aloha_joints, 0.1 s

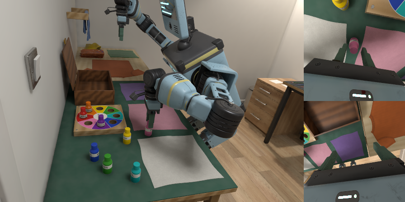R joints 161 43 -88 92 -60 115 -124, 468 -249 321, 0 0 -100, 0 -100 0, 110. L joints 130 76 -86 137 -82 96 -119, 362 315 65, -1 0 -100, 0 -100 0, 44. Torso joints 292. Base. Camera 547 1063 551, -21 -87 -44, -98 19 11
[2.272, 1.332, -1.506, 2.393, -1.427, 1.667, -2.073, 0.40, 2.809, 0.755, -1.535, 1.599, -1.055, 2.010, -2.171, 1.00, 0.292, 0.000, 0.000, 0.000]

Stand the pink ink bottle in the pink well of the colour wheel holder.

[2.272, 1.332, -1.506, 2.393, -1.427, 1.667, -2.073, 0.36, 2.809, 0.755, -1.535, 1.599, -1.055, 2.010, -2.172, 1.00, 0.292, 0.000, 0.000, 0.000]
